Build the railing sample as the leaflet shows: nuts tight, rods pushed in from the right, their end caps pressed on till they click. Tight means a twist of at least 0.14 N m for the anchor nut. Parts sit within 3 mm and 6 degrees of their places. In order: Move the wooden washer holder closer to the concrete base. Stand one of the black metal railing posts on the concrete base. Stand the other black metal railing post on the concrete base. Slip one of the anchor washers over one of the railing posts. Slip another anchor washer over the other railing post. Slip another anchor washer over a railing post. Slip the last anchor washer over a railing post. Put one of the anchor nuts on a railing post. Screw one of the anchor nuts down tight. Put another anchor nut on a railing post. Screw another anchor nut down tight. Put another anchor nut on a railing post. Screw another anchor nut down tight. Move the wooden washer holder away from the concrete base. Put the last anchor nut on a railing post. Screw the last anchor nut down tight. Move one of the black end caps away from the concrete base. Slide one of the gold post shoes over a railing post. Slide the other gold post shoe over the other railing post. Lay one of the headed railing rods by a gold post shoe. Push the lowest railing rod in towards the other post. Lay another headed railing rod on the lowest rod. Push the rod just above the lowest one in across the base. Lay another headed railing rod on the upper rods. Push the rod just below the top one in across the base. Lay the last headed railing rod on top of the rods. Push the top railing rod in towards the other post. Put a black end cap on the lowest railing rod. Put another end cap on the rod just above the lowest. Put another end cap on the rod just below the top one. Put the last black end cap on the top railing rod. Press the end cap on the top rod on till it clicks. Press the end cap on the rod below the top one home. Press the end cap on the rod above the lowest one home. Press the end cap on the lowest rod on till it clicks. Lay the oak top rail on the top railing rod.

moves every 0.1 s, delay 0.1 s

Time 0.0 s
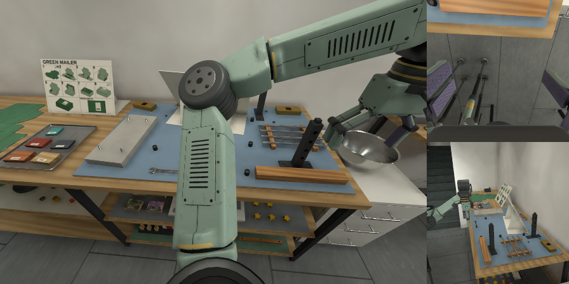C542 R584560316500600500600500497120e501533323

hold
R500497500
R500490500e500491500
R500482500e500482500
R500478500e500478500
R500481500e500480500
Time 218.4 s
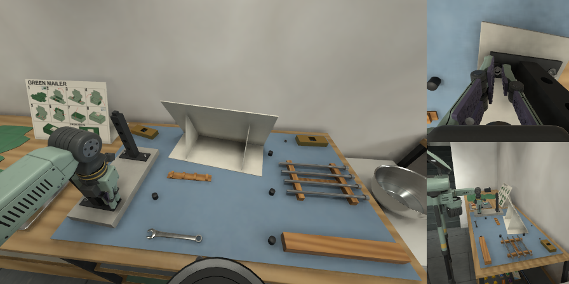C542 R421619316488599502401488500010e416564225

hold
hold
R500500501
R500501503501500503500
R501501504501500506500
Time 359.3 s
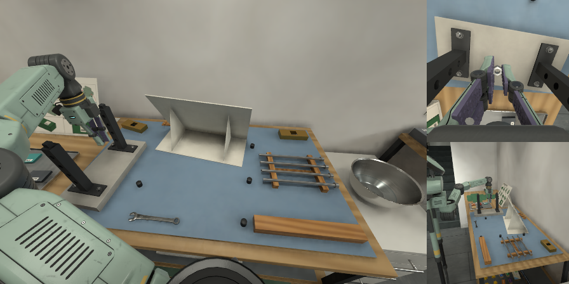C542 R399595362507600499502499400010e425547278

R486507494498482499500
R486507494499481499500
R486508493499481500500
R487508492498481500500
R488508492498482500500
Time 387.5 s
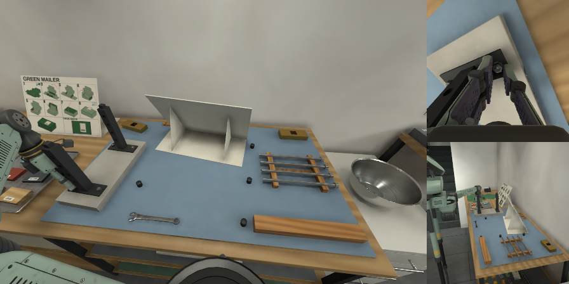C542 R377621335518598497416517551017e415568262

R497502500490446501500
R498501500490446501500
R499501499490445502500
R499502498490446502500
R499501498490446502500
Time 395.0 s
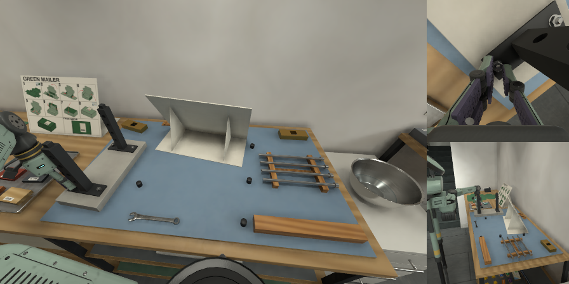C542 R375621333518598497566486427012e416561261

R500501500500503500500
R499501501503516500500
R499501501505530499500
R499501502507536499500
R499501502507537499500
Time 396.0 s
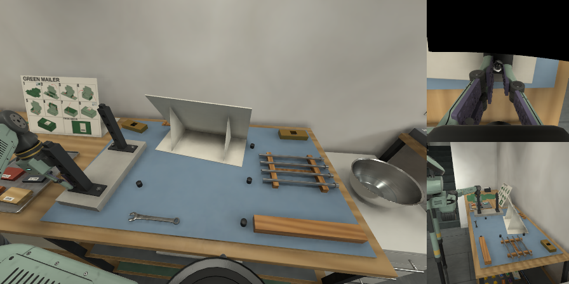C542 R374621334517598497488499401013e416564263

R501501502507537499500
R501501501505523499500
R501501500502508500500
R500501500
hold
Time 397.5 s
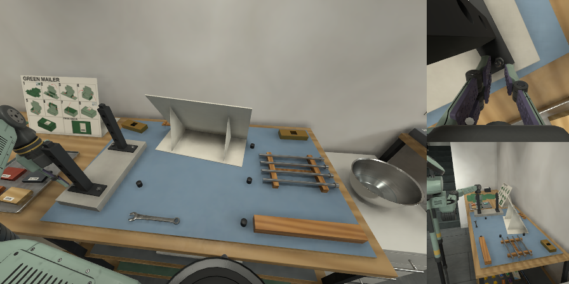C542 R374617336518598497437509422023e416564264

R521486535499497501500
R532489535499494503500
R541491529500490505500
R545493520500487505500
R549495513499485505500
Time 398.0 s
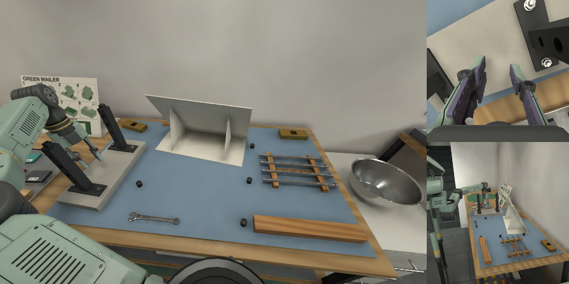C542 R390611353513599498446505416036e420559274

R551497507499484506500
R551500500500484506500
R551502494501485505500
R547505486501487503500
R544509478500489502500e497495478
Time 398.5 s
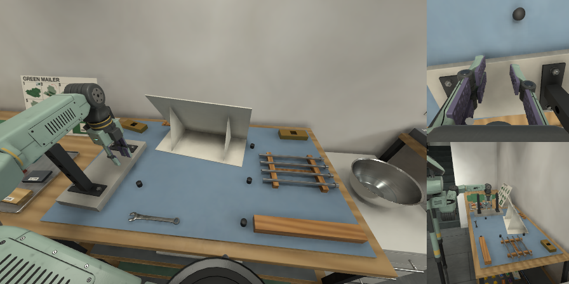C542 R418610354502600500472500404036e420551265

R533511474500494501500e494506477
R522512474500497500500e494509477
R513511478
R507507485
R503504491
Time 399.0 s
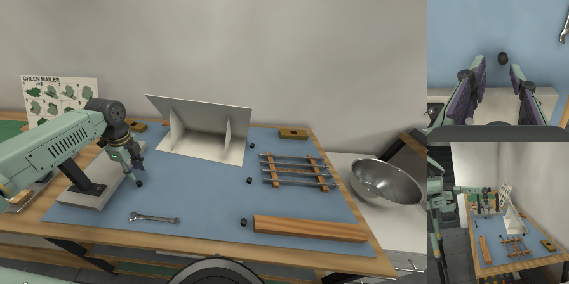C542 R432616342500600500481500402036e418551253

R501502496
hold
hold
hold
R499506500
R498512500
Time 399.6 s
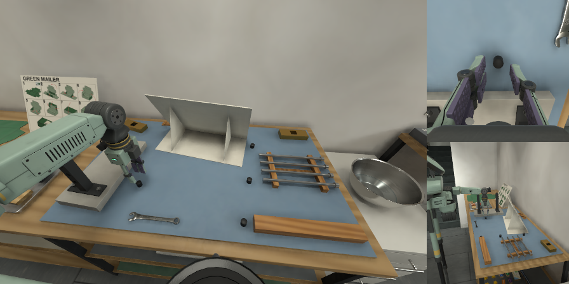C542 R433617340500600500481500402036e417551251

R497517500
R496519500
R497518500
R499515501
R499512500
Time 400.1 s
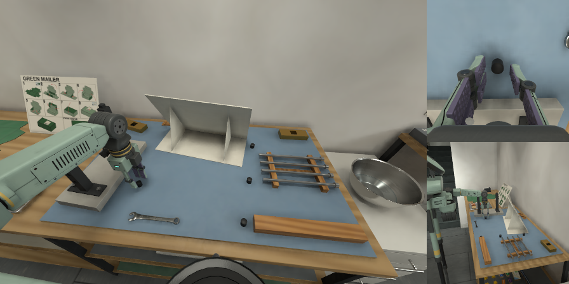C542 R431625340500600500481500402036e416555252

R500508500
R500504500
hold
hold
R500500500500500500481
hold
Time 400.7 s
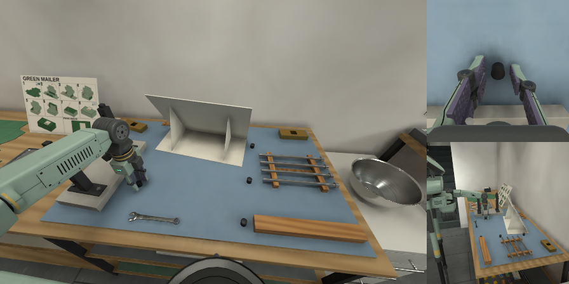C542 R431629340500600500481500402036e416557252

hold
hold
hold
R500500500500500500497
hold
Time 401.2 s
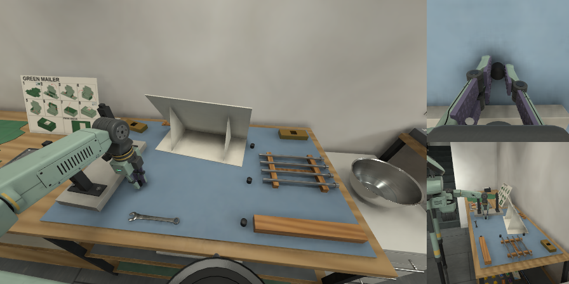C542 R431629340500600500481500402018e416557252

hold
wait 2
R500493500
R503485500
R514478500
R526475500
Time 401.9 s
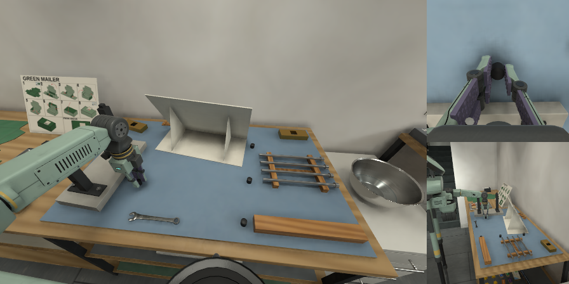C542 R432626340500600500481500402018e416555252

R539484501
R548494501
R550500502
R551500502
R551500501e502506524
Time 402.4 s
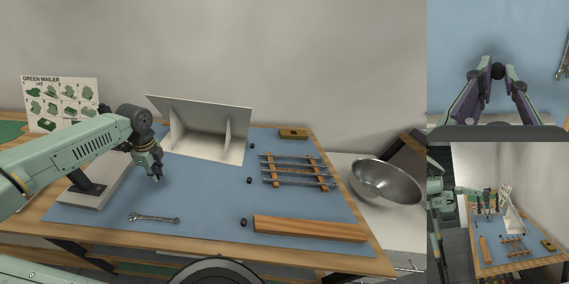C542 R453619341500600500481500402018e419548258

R552500501e501515529
R550501501e505508530
R551500501e511497532
R551499501e514494533
R547501501e515496532
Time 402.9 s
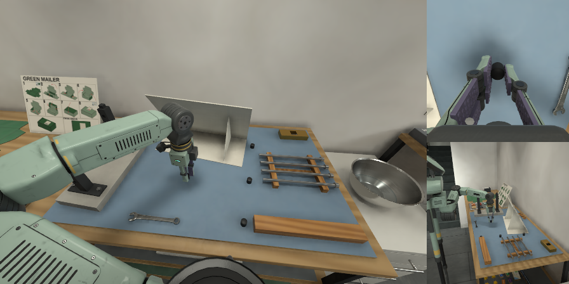C542 R481619342500600500481500402018e422550273

R537507501
R527514501
R514518500
R505520500
R500516500
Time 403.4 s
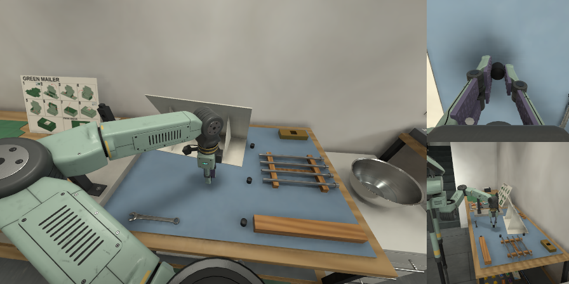C542 R499624342500600500481500402018e428550287

R500509500
R500504500
hold
hold
R499500500500500500518
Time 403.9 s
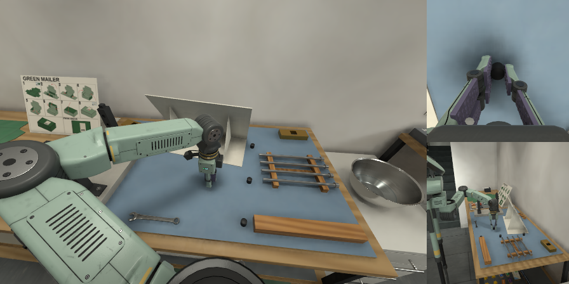C542 R499629342500600500481500402018e428552288

hold
hold
hold
hold
hold
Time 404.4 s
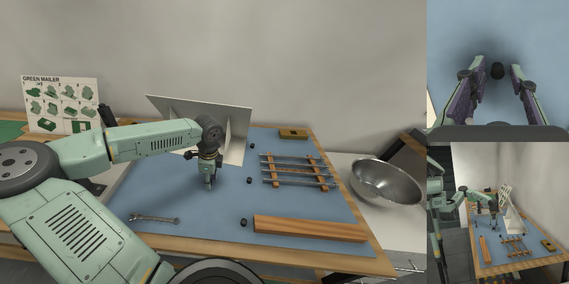C542 R499629342500600500481500402036e428552288

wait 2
R500493500
R500485500
R500476500
R500469500e501490495
R500468500e500498498
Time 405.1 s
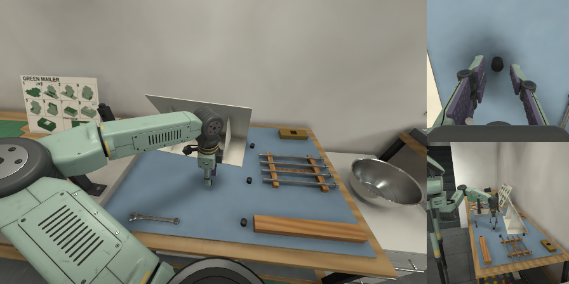C542 R499621342500600500481500402036e428549286

R501474500e498506501
R500483500e499504501
R500490501e500500501
R500496500e500501501
hold
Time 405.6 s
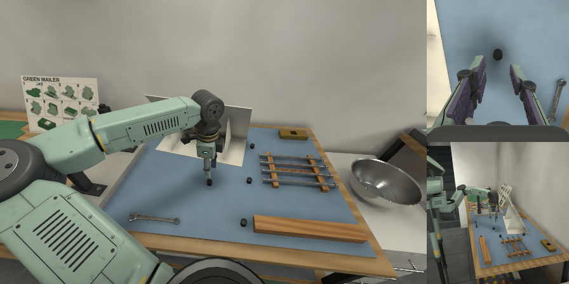C542 R499611342500600500481500402036e428549286

R500500500
hold
hold
B500497500
B501493500
B501488500
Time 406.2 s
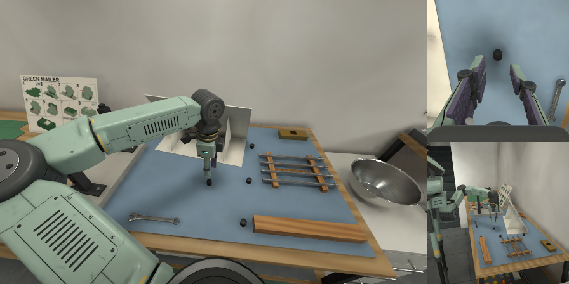C542 R499611342500600500481500402036e428550286

B502483500
B502479500
B502474500
B503471500
B503467500
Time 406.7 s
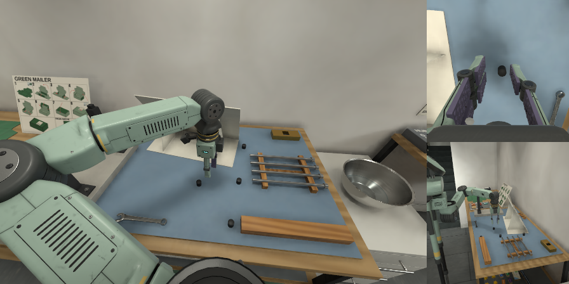C542 R499611342500600500481500402036e426550286

B503464500
B503462500
B504461499
B504459499
B504458500
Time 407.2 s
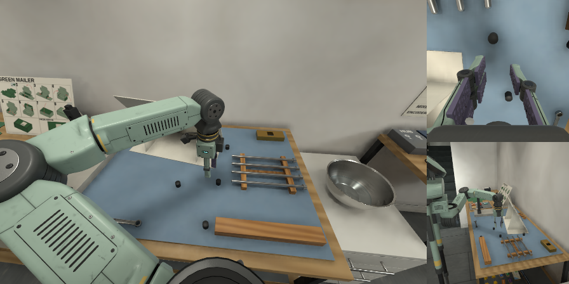C542 R499611342500600500481500402036e426550286

B504456500
B504458500
B504460500
B504461500
B504462500
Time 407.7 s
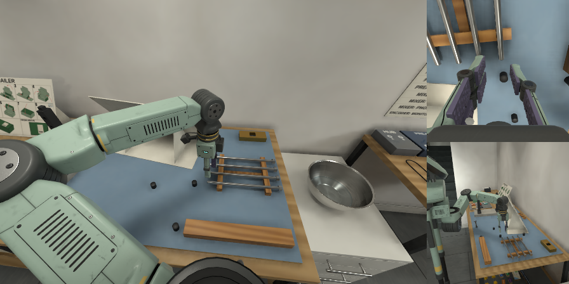C542 R499611342500600500481500402036e426550286

B503464500
B503468500
B503471500
B502475500
B502480500
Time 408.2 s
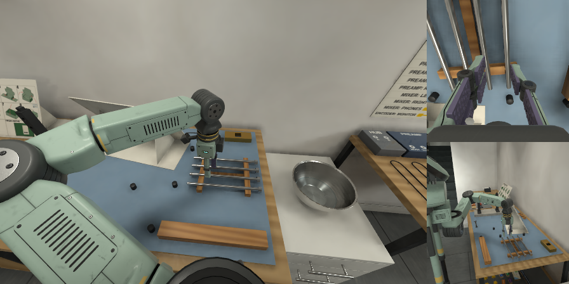C542 R499611342500600500481500402036e426550286

B501484500
B501488500
B501494500
hold
hold
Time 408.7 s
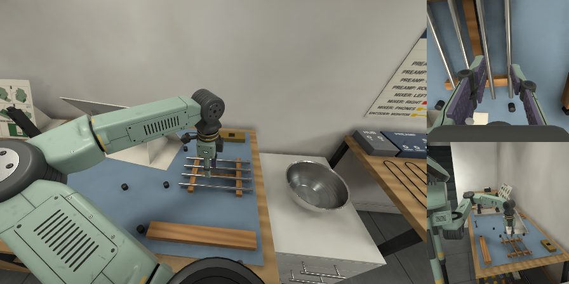C542 R499611342500600500481500402036e428550286

hold
hold
R498499508500500499534
R497498518500499498500
R498496532500498496500
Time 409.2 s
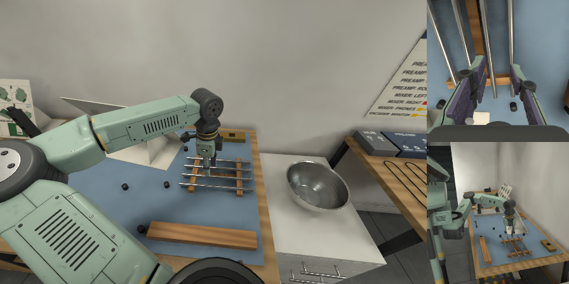C542 R498610344501600500481500402037e428550286

R501494544500498495500
R505494549499498494500
R508495552499498494500
R510496553500498494500
R511498554501497493500
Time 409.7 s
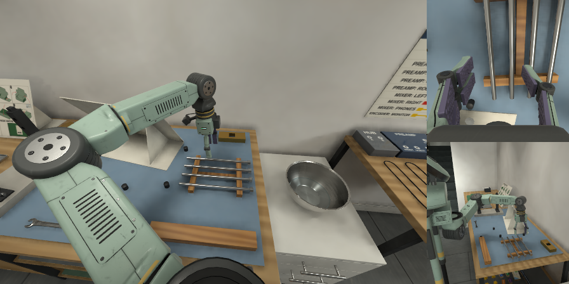C542 R500607369512599498485499401070e435553299

R510501553501497493500
R510505554500497494500
R510509552500498494500
R511512551500498494500
R509514544500498495500
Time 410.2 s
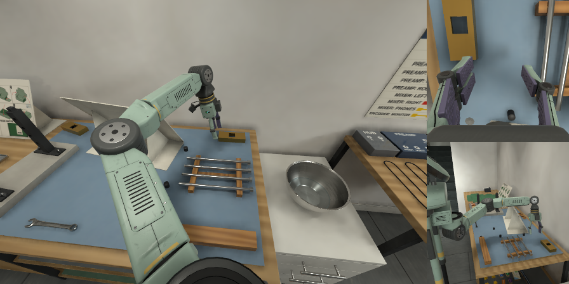C542 R506610398524597496489499401070e451560317

R507515536501498496500
R505512526501498497500
R503509517501499498500
R502505509501499499500
R501502505
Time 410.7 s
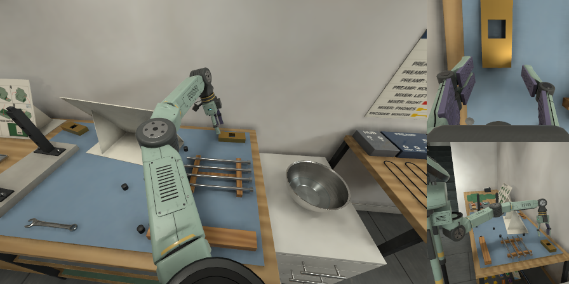C542 R509616413531595496491499400070e468567327

hold
hold
hold
R502505499
R504511499
R506518499
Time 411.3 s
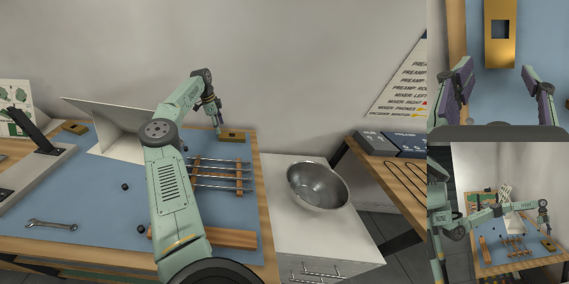C542 R509617413531595497492500400070e469568328

R507521498
R507519498
R505515499
R503510499
R502507500
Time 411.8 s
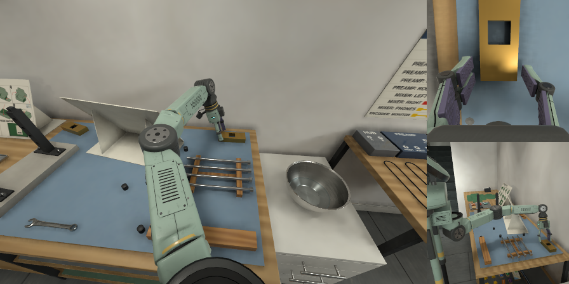C542 R513627413531595497492500400070e468572328

R501504500
hold
hold
R500500500500500500460
R500500500500500500460
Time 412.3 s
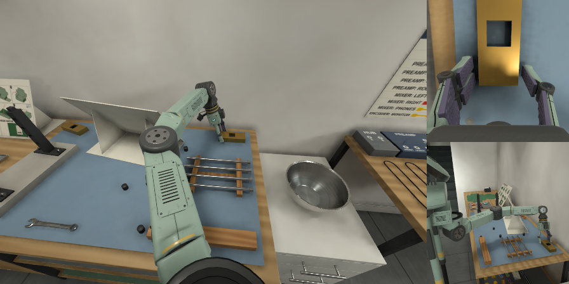C542 R513629413531595497492500400070e468573328

R500500500500500500460
R500500500500500500460
R500500500500500500460
R500500500500500500490
R500500500500500500490
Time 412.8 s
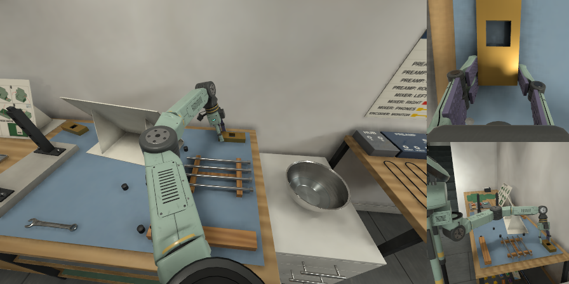C542 R513629413531595497492500400054e468573328

R500500500500500500490
hold
hold
hold
hold
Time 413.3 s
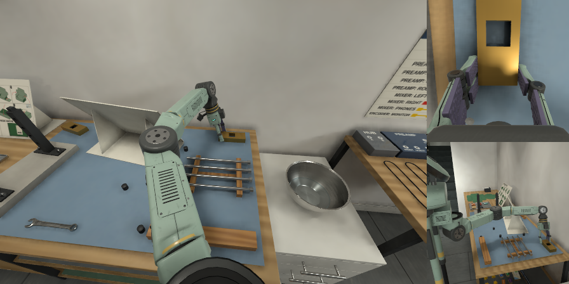C542 R513629413531595497492500400053e468573328

R500492500
R500483500
R500473498
R500465497
R499456494
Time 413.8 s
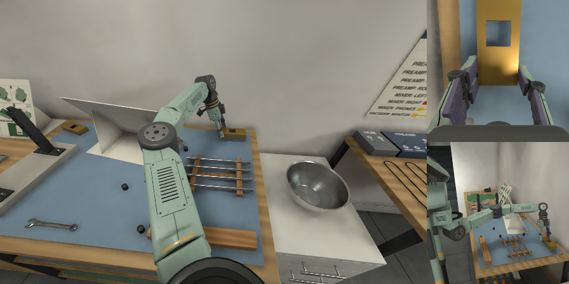C542 R513620412531595497492500400053e468570328

R499450492
R499449491
R499449491
R499450490
R499449490
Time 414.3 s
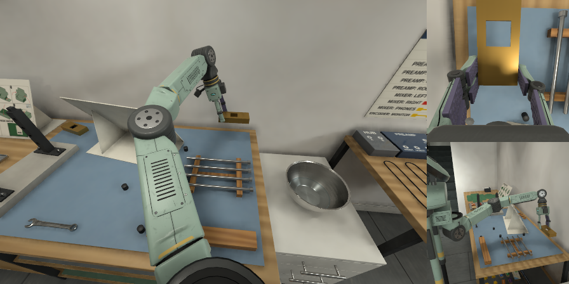C542 R513593408531595497492500400053e468557325

R499449489
R499450489
R499451489
R499455489
R499462489
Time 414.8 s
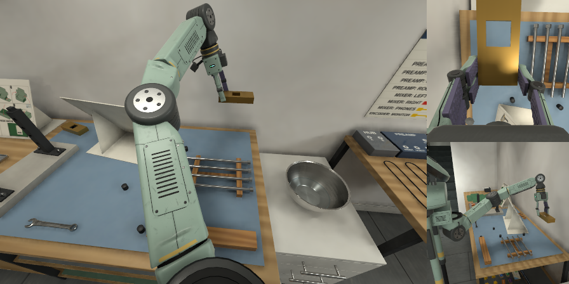C542 R512566402531595497492500400053e472543322

R500470490
R499480493
R499488496
R500495498
hold
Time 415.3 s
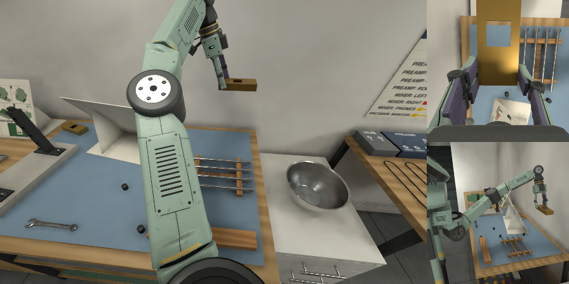C542 R512554398531595497492500400053e477536321

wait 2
B500501500
B500502500
B500504500
B499507500
B499510500
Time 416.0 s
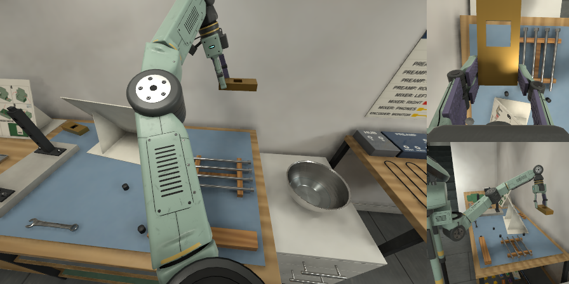C542 R512554398531595497492500400053e477536320

B499512500
R499499500500500499500 B499514500
B499516501
B499518501
R500500500 B499520500
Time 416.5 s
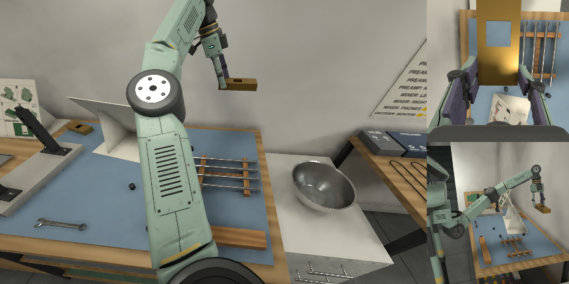C542 R511553398531595497492500400053e476536320

B498522500
B498524500
B498526501
B498528501
B498530500
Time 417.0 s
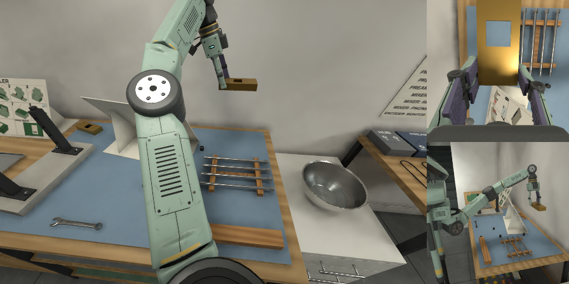C542 R512554398531595497492500400053e476536321

B498532500
B498534501
B498535501
B497536500
B497537500
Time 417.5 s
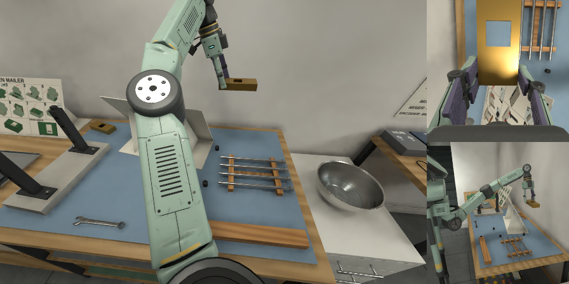C542 R512554398531595497492500400053e477536320

B497539501
B497540501
B497542501
B497543501
B497544501
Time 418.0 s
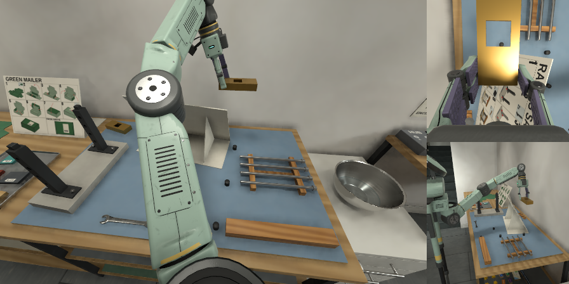C542 R512554398531595497492500400053e476536320

B497543500
B497544500
B497545501
B497545501
B497546501
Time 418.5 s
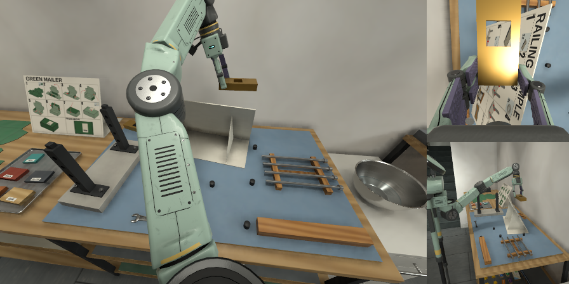C542 R512554398531595497492500400053e477536320

B497545501
B497546501
B496546500
B496545501
B497545501
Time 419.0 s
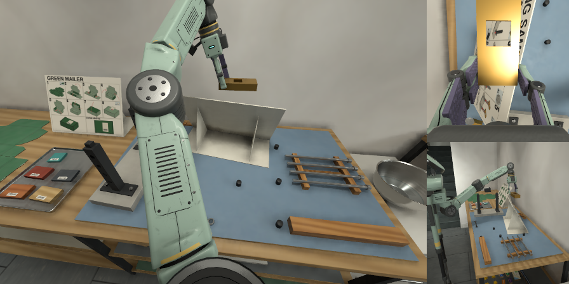C542 R512554398531595497492500400053e477536320

B497545501
B497545500
B497543501
B497542501
B497541501
